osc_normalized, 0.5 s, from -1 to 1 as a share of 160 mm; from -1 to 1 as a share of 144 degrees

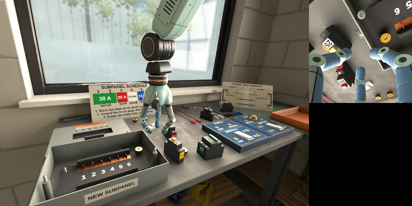R 412 83 109, 0 -5 -100, 86 52 -2, 34, tips 0 -25 147, 22 13 146, -21 13 147. Base. Camera 33 279 330, 86 -41 -30, -42 -91 5

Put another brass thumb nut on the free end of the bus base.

[-0.148, -0.511, -0.049, 0.017, -0.008, -0.283, 0.52, 0.000, 0.000, 0.000, 0.000, 0.000, 0.000, 0.000, 0.000, 0.000, 0.000, 0.000, 0.000]
